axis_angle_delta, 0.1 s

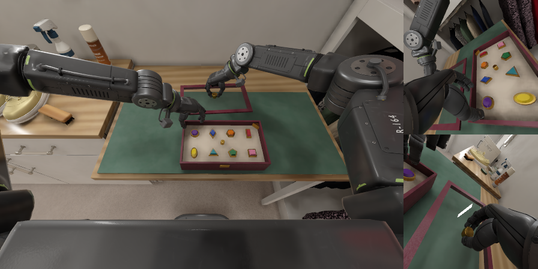R 614 -55 88, 1 0 -100, 26 96 0, 17, tips 12 23 104, 20 52 105, 5 54 105, -9 35 48, -18 35 43. L 442 31 120, 1 -2 -100, -46 89 -2, 49, tips 13 -8 105, 20 -70 106, 5 -70 105, -9 -34 51, -18 -34 46. Base. Head 0 57. Camera 126 0 540, 54 0 -84, 0 -100 0

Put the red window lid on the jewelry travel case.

right position: -3.6 -0.4 4.4; rotation: -0.59 -0.81 0.02 0.8; gripper: 0.2; thumb: 0.1 1.2 -0.3; index: -0.1 -0.7 -0.2; middle: 0.0 -0.6 -0.2; ring: 0.0 0.0 0.0; little: 0.0 -0.1 0.1
left position: 0.9 3.3 6.4; rotation: 0.13 0.01 -0.99 4.0; gripper: 5.0; thumb: 0.0 0.0 0.0; index: 0.0 0.0 0.0; middle: 0.0 0.0 0.0; ring: 0.1 0.2 0.2; little: 0.1 0.0 0.2
base: 0.0 0.0 0.0
